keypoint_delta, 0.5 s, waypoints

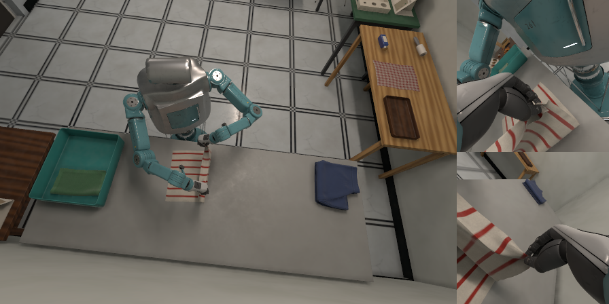R -79 1189 255, -1 99 -11, 100 0 -10, 0, tips 17 42 123, 22 55 125, 5 53 124. L -71 1211 553, 0 100 0, 100 0 -10, 0, tips 16 -41 124, 22 -55 125, 5 -53 124. Base. Camera 2195, 6 92 38, 100 -6 0

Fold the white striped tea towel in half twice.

R466513498500500505500500505t500514495i498490495m500496498 L473508501502500499502500498t501484494i498512495m499503499
